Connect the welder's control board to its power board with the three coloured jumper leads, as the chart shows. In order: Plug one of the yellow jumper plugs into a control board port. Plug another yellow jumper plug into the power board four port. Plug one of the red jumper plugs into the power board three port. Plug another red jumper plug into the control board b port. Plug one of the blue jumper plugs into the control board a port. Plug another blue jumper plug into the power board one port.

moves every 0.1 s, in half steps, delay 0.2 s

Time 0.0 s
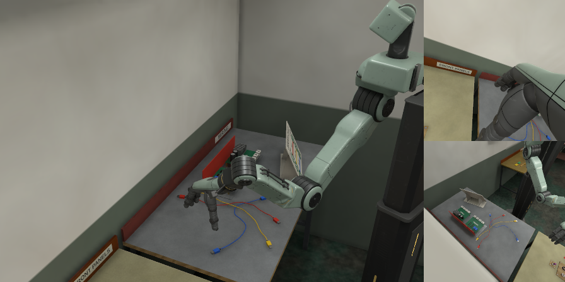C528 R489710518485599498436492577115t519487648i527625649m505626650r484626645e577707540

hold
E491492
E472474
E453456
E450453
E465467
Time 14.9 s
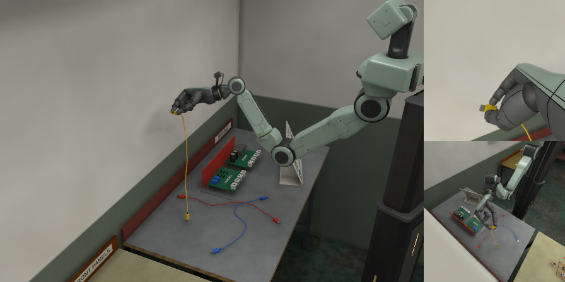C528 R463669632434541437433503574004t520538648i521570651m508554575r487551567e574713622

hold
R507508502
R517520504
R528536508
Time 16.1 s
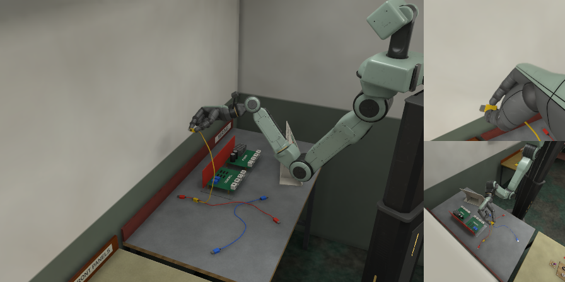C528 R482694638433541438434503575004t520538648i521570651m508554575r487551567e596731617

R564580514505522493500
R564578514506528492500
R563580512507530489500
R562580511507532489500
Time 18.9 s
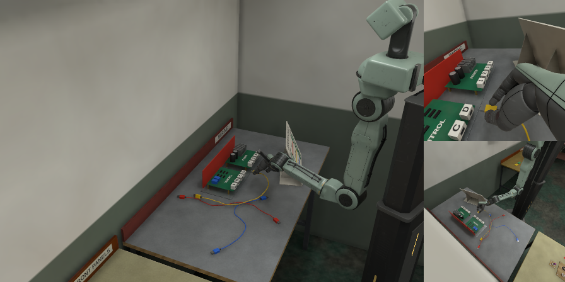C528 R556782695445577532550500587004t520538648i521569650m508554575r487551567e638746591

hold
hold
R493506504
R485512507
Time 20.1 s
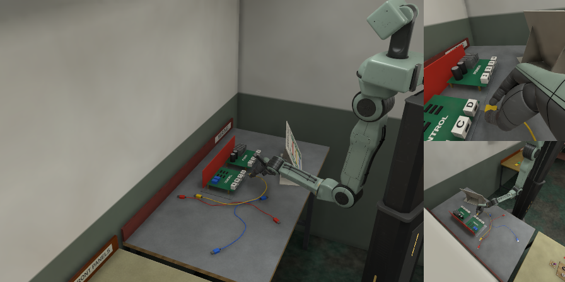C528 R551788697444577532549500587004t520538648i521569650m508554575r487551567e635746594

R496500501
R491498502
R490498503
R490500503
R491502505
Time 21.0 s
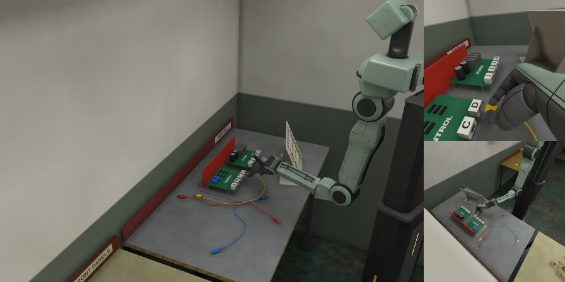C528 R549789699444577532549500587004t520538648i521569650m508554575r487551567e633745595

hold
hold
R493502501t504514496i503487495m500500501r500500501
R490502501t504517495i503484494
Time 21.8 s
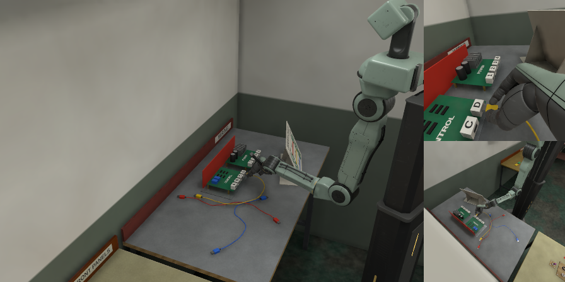C528 R547788699445577532549500587003t519540648i522570651m508554576r487551568e632745596

hold
hold
Rt504519494i504476491m500500501
R486504502t506529488i507466484
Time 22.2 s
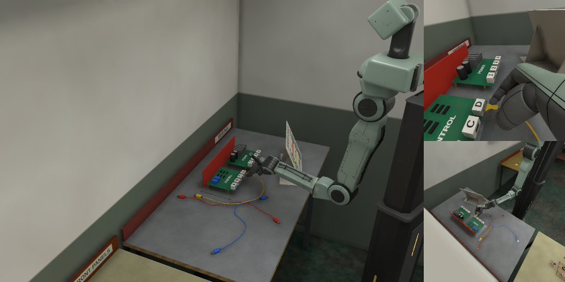C528 R547789699445577532550500587002t519541648i521570651m508554576r487551568e631745597

R483504501t506531487i507465483
R479504500i507464482
R474504501i507464483m500500499
R473506502t504531487r500500499
R473506502
hold
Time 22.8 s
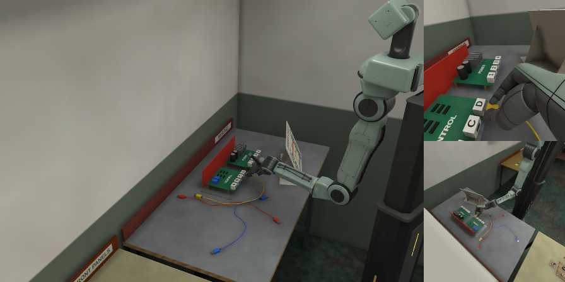C528 R546789699445577532550500586001t519542647i521571651m508554576r487551568e630745597

hold
R472506500
R467508499
R465508498
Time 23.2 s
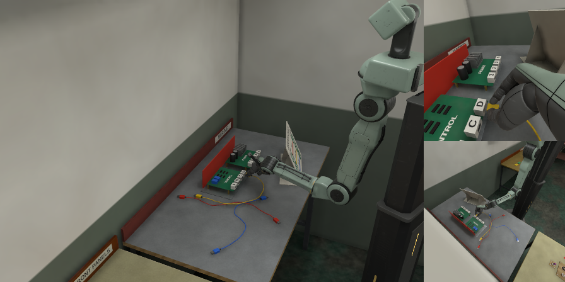C528 R546789699445577532551500586001t517543647i521572651m508554575r487551567e630745597

R465510498
R469510497
hold
hold
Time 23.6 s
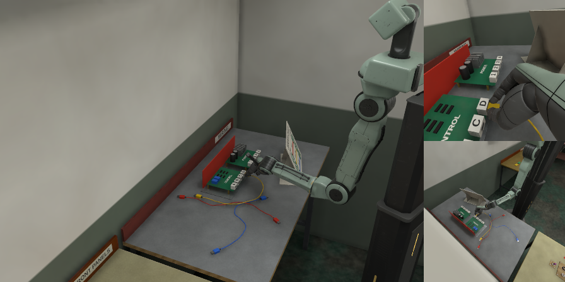C528 R544789699445577533551499586000t517545646i521574651m508554575r487551567e629745598

R480508498
R486508499
R492508499
R494506500t504520492i505469488
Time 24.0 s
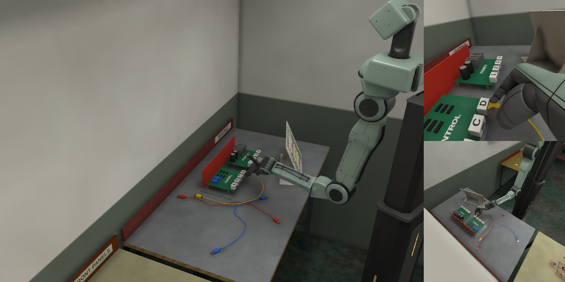C528 R544789699445577533551499586000t517546646i521574652m508554575r487551567e629745598

R494506500t501507498i502489497
Rt498500500i497500500
R490502503i494501499
Rt499500499i498500499
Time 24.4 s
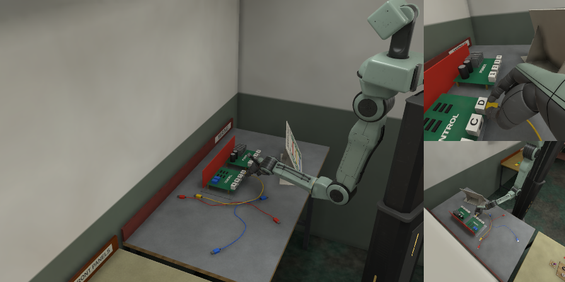C528 R545789698445577532550500586000t521544647i527574652m508554575r487551567e630745597

Rt500499499i499500499
Rt500497500i499502500
Rt501492501i499505499m500498503r500499504
Rt502491502i500503499m500499505r500498506
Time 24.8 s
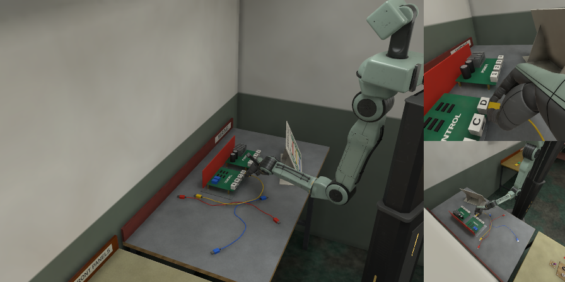C528 R544789699444577532549500587003t517543646i520577651m508554575r487551567e630745598

Rt502494502i500500499m500499510r500499507
R499500498i500498500r500499507
Ri500497500m500500504r500499506
Rm500500503r500499504
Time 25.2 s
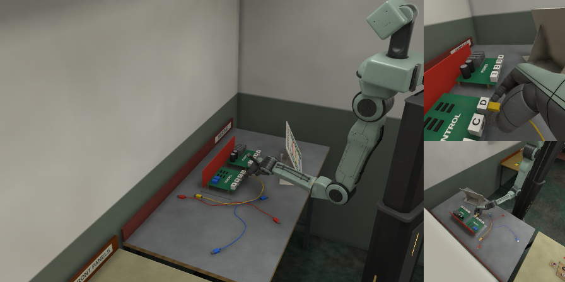C528 R544789699444577532549500587010t518537647i520580650m508552581r487550573e630745598

Rt502496501r500499502
Rt502495502m500500503r500500501
Rt503495502m500500503r500500501
R499490498t503494502e500490500
R497474500e500474500
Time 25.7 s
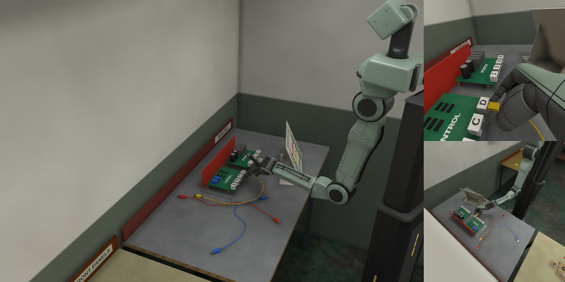C528 R544789699444577532549500587008t518538648i520578650m508552588r487548579e630745598

R497460500t503494501e500462500
R497456500t504496500e498458501
R498462501t501500500e498458501
R498476501t499503499e500470500
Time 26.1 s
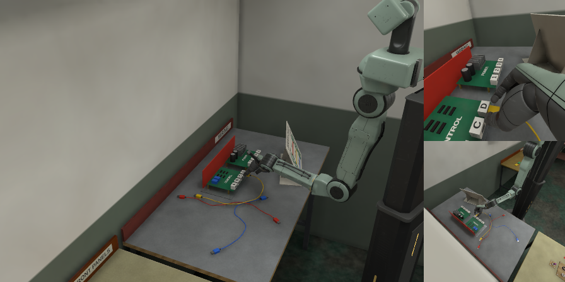C528 R544784698444577531549500587013t520532650i520578650m508552590r487548580e630740597

Rt498504499
hold
hold
hold
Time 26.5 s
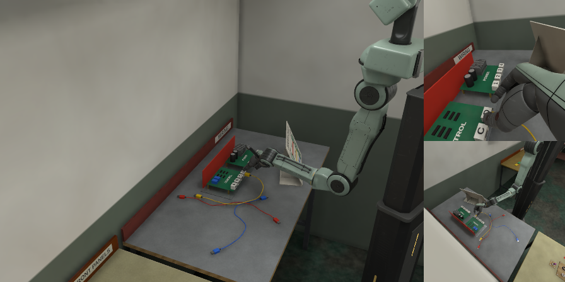C528 R544779699444577532549500587012t520534649i520578650m508552590r487548580e630734598

hold
R502484499t500498500i500502500
R500470497t500496500i500503500
R494458490
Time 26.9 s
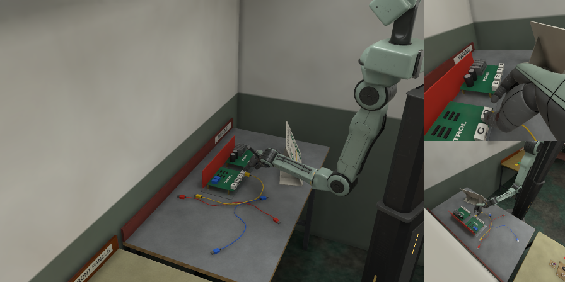C528 R544778699444577532549500587011t519535649i520578650m508552590r487548580e630734598

R485450476497500497500t500498500
R473456452495498491500
R459468433493496485500
R451486421489496481500
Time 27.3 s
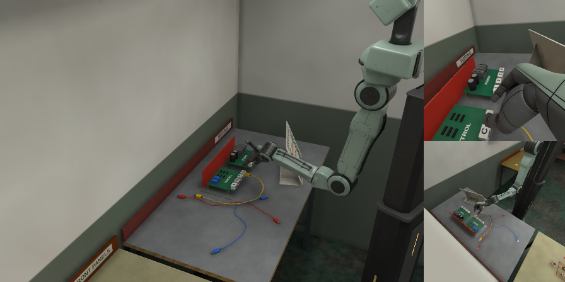C528 R542768694446578531549500587016t519531649i520580650m508552590r487548580e630734597

R450500416488496479500
R449508415486496478500
R449510415487496475500
R448512413487494475500
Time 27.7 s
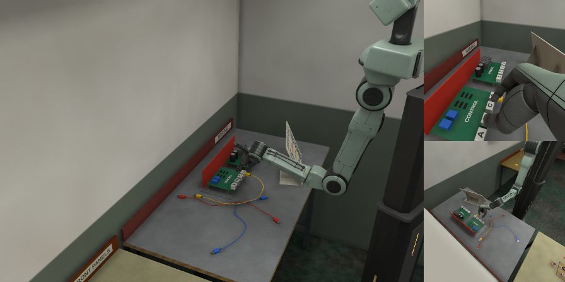C528 R532766676457587523547500588016t519531649i520580650m508552590r487548580e623733597

R448512413485494476500
R449512415485496476500
R449510418488496476500
R453510422489494478500
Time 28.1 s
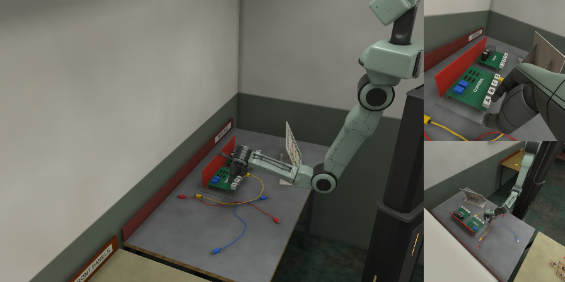C528 R521769657473595513544500590016t519531649i520580650m508552590r487548580e611730597

R458510428490496482500
R465508440491498486500
R472506451494498490500
R479504463495498494500
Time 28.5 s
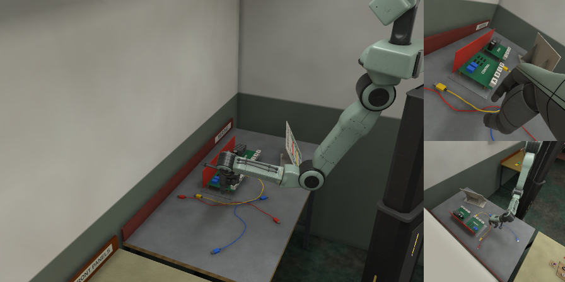C528 R512772640488599506542499591016t519531649i520580650m508552590r487548580e596724595

R485504473496498495500
R491502486
hold
hold
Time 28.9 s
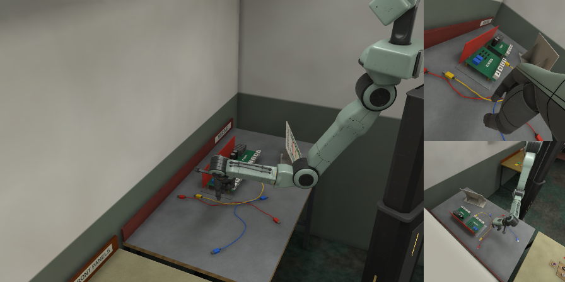C528 R508773632493600503540500591016t519531649i520580650m508552590r487548580e589721593

hold
hold
B501500500
B508500500
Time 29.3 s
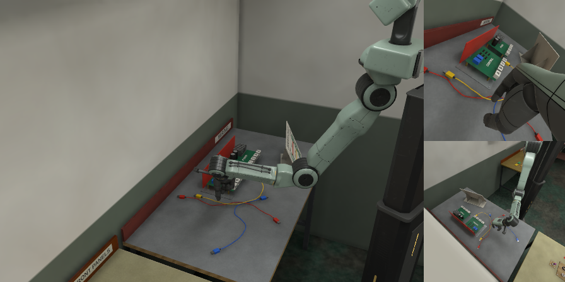C528 R508773632493600503540500591016t519531649i520580650m508552590r487548580e589720593

B520500499
R497502503 B532500499
R494504505499500498500 B542500499
B549500499
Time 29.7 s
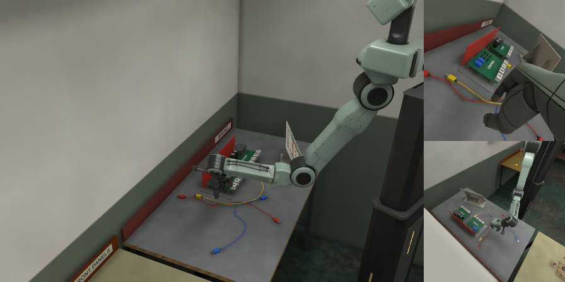C528 R505772636493600504541500591016t519531649i520580650m508552590r487548580e586720596

B550500498
B546500498
B538500499
B527500499
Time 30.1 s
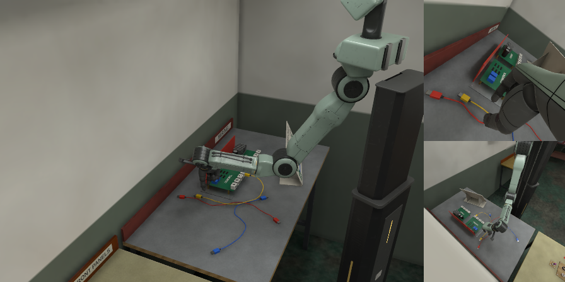C528 R490773654493600503541500591016t519531649i520580650m508552590r487548580e573720611

B514500499
hold
R505496496
hold
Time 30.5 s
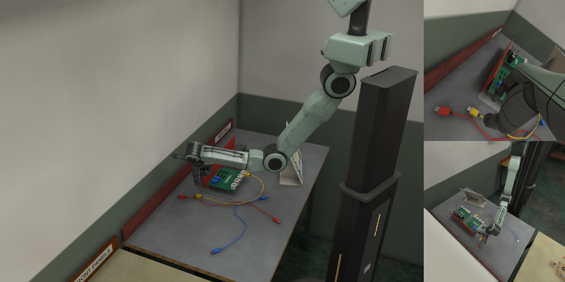C528 R483773662494600503541500591016t519531649i520580650m508552590r487548580e564720621

hold
hold
R497512500500504500500
R497524497500508500500
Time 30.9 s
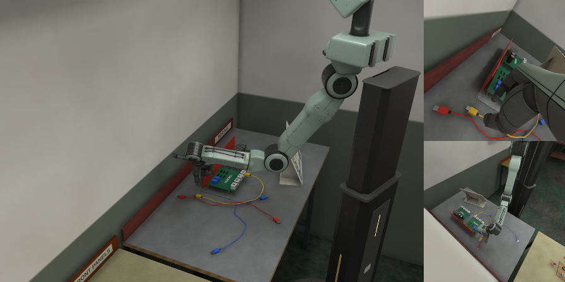C528 R484773661493600503541500591016t519531649i520580650m508552590r487548580e565720621

R495534497500512500500
R492542497500516500500
R490544498500516500500
R490540498501514502500
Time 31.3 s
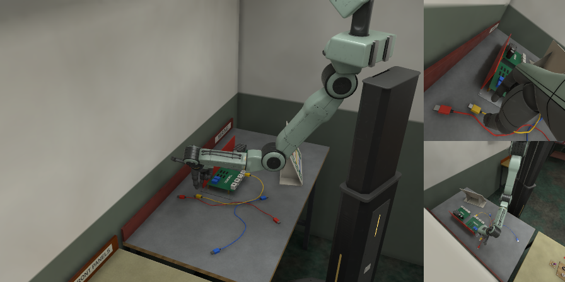C528 R483779661494600504548500588016t519531649i520580650m508552590r487548580e562719621

R493532498501512502500
R496524498498508501500
R499512498
hold
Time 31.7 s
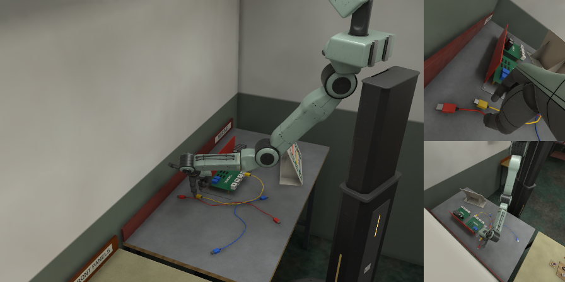C528 R481787660494600505557500582016t519531649i520580650m508552590r487548580e555714622

R500500500500500500500
hold
hold
R515506508500492500500t500502500i500497500
R530516517500486500500t500503500i500496499
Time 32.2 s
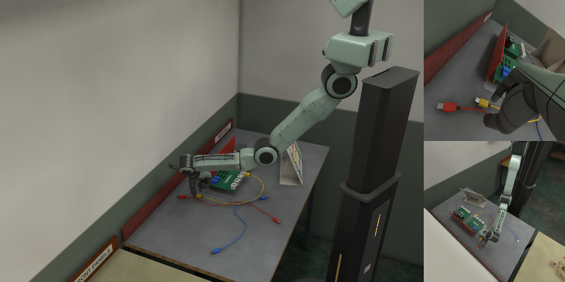C528 R481788660494600504557500582016t519531649i520580650m508552590r487548580e554713622

R535520520500484500500t501507499i501493498m500500497r500500498
R534518518500484500500t500501500i500499500m499500500r500500501
R526524512500490500500t499500500r500500501
R512528505t499499501i499503501r500500501
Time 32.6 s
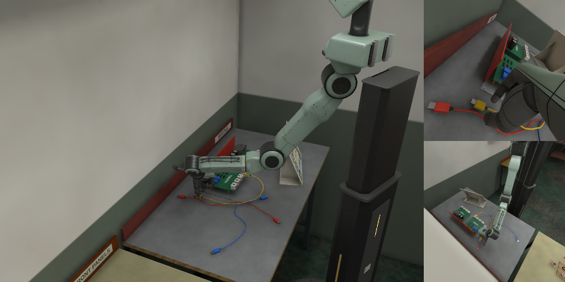C528 R486791663493600504550500586010t520534648i521576649m508552589r487548579e562719622

R498524504
R491516505
R484508506
R477502507
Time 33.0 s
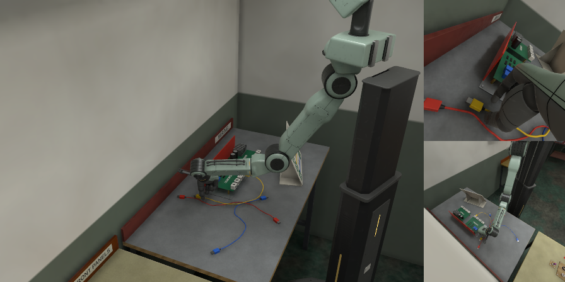C528 R489797665493600503546500589011t519535649i521578650m507552590r487548580e566721623

R474498506
R478500505t500504500i500498500
R487500503t501507500i501494500
R493498501t501507500
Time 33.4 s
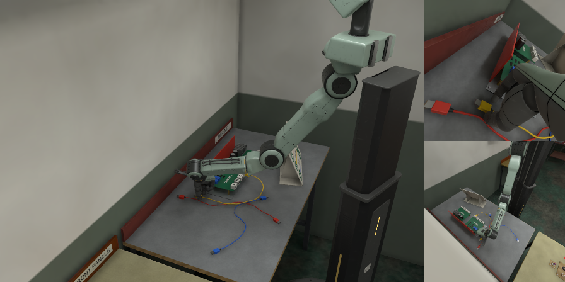C528 R485798666493600503546500589011t519535649i520578650m507552590r487548580e560717624

R497500500t500506500i500494500
Rt500503499i500497499
Rt500508498i501492498m500500498r500500498
Rt501513496i502488496m501500496r500500496
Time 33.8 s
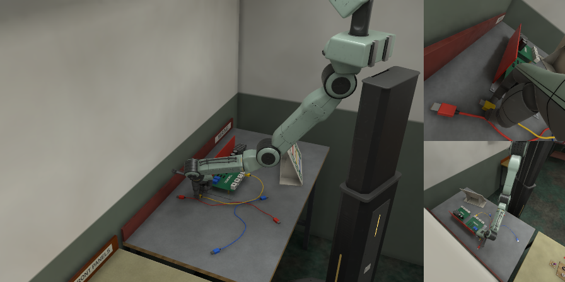C528 R482798667493600503546500589003t519540650i521574651m507552590r487548580e557715624

R500498500i502488496
R504484499i502488497m500500496r500500496
R509470498m500500496r500500497
R516456494m500500496r500500497
